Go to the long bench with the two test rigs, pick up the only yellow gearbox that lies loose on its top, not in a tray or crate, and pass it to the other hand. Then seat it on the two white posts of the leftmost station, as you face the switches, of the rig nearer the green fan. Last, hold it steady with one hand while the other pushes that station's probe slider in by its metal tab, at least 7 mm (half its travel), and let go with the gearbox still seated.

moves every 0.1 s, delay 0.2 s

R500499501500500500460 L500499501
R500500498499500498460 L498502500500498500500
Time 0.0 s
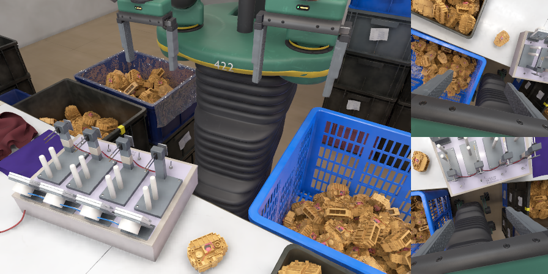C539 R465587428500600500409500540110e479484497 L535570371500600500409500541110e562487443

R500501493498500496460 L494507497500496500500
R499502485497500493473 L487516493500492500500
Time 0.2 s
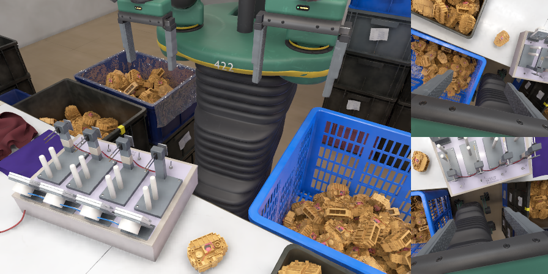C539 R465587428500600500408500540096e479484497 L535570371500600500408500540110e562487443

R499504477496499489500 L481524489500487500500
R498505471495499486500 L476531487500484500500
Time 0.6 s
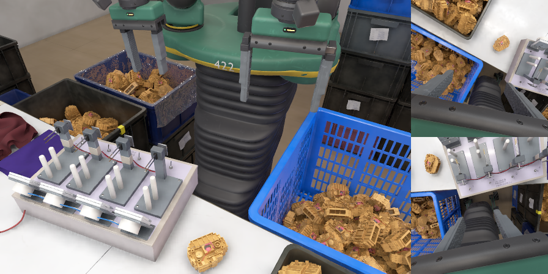C539 R465589420513599495409514539062e477485492 L529578367500600501404500526110e559489437

R498505467492500483500 L474535485499482501500
R498505467492499483500 L474535485499482501500
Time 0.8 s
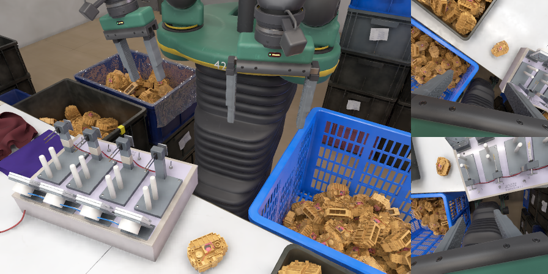C539 R464590413524597492411525538062e475487485 L523586363501600501401501514110e555492432

R498505466492499484500 L473535485499482501500
R498505466493500484500 L473536485499482500500
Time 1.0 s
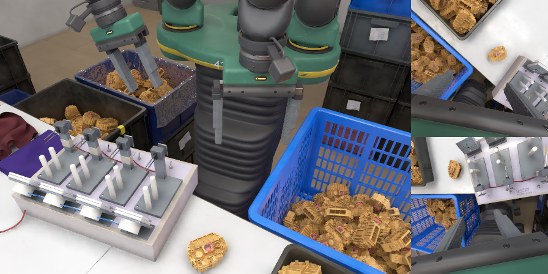C539 R464592406536592487415538536062e471489478 L517594360500600501400500500110e551496427

R499504467493500483500 L475539486499483500500
R499504467492500483500 L478541488499485501500
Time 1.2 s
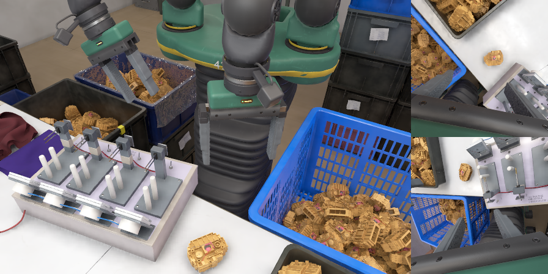C539 R463593399546587483420549533062e466492471 L511602357500600501401500487110e546501422

R498504467492500483500 L481542489499487501500
R498503469492500484500 L485543491499490501500
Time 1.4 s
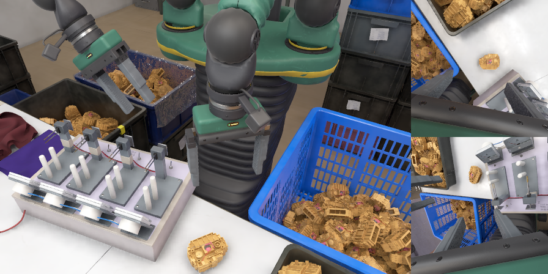C539 R463594391557580479426560531062e460497465 L506611354501600501403501475110e541507417

R498502471493500486500 L489544493499492501500
R499501477494500488500 L492543496499494501500
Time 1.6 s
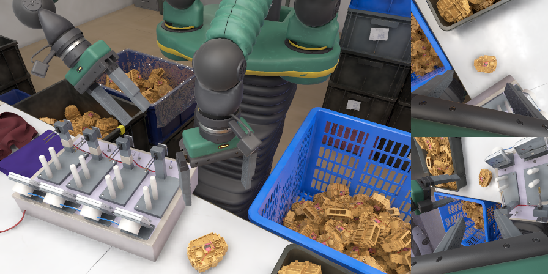C539 R462596384566571475434570527062e454503459 L502620352501600501406501466110e536513413

R500501484496500491500 L495543497499496501500
R501499492 L498542499499498500500
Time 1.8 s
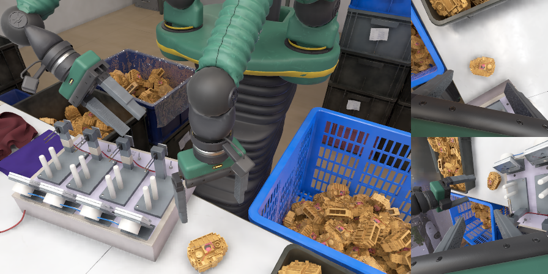C539 R461596378572563472441577523062e448510455 L500630350500600501408501461110e533519409

L499540500
R502498500499501500500 L500534501
